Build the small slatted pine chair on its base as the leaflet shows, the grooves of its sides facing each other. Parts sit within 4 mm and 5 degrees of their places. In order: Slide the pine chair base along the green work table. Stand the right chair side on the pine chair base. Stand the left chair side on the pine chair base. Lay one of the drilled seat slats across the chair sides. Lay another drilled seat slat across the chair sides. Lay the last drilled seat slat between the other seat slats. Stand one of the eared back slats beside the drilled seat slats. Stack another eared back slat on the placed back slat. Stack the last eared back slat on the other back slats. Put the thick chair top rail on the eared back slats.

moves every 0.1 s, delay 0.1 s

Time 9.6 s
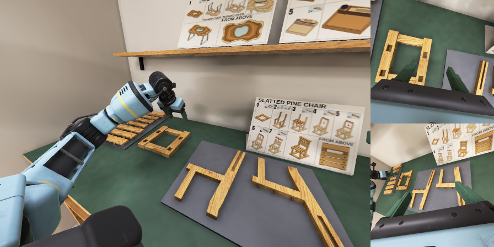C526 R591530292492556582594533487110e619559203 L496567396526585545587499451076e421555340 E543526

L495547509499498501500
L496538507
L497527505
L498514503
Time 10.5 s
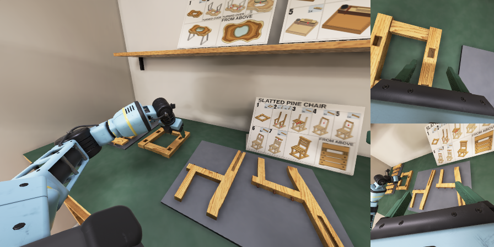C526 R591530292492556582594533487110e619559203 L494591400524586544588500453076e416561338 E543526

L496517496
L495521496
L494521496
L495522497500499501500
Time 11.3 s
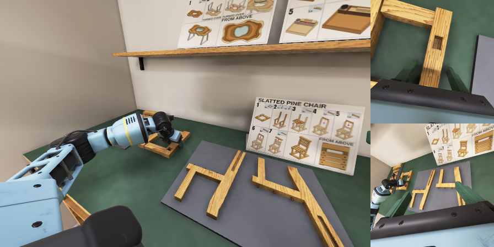C526 R591530292492556582594533487110e619559203 L491607398522587545589501455076e412564335 E543526

L500503500
hold
L500500500500500500460
L500500500500500500460
L500500500500500500460
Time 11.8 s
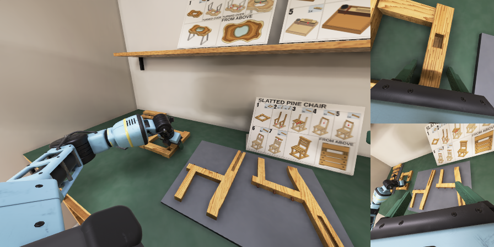C526 R591530292492556582594533487110e619559203 L491608398522587545589501455068e412565335 E543526

L500500500500500500460
L500500500500500500460
L499500500500500500490
L499500500500500500490
L499500500500500500490
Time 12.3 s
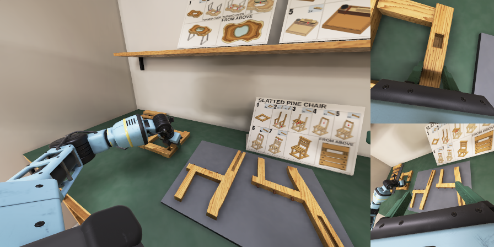C526 R591530292492556582594533487110e619559203 L491608398522587544589500454044e412565335 E543526

hold
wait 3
L495500490
L490500478
L487500471
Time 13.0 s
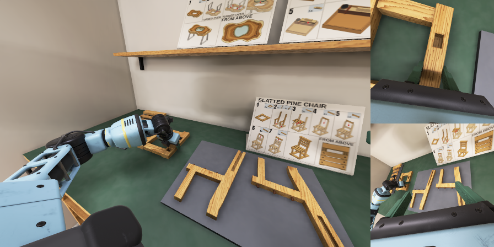C526 R591530292492556582594533487110e618559203 L489608395523587544589500454044e410564334 E543526

L486500471500500501500
L486500470
L486500470
L487500474
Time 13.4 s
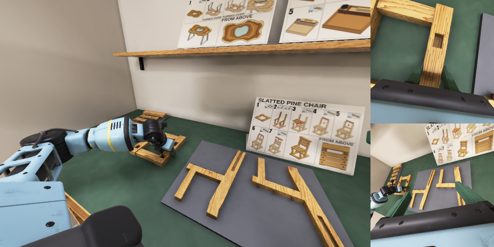C526 R591530292492556582594533487110e619559203 L483608382523587545589500454044e400558329 E543526

L490500479
L494500487
hold
hold
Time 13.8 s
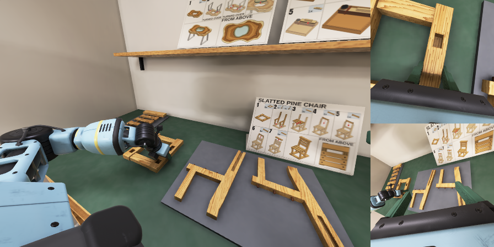C526 R591530292492556582594533487110e619559203 L480608374523587544589500454044e394553325 E543526

hold
L500500500500500501521
hold
hold
hold
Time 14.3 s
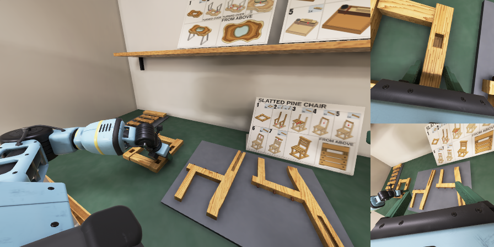C526 R591530292492556582594533487110e619559203 L480608374522587545589501454064e394553325 E543526

L500494500
L500483500
L507475497500503500500
L520474493500508500500
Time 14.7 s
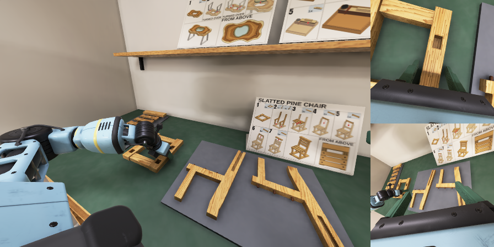C526 R591530292492556582594533487110e619559203 L480605374522587545589501454065e394553325 E543526

L532478488499512500496
L540483485499515500500
L543487484500517500495e528516517
L545489483500518500500e531515517
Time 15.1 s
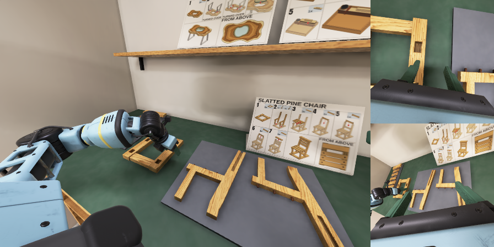C526 R591530292492556582594533487110e619559203 L492595369529587540580501440061e402558330 E543526

L545489482500518500500e536512517
L545489482500517500500
L544489482500517500500
L543491482500517500500
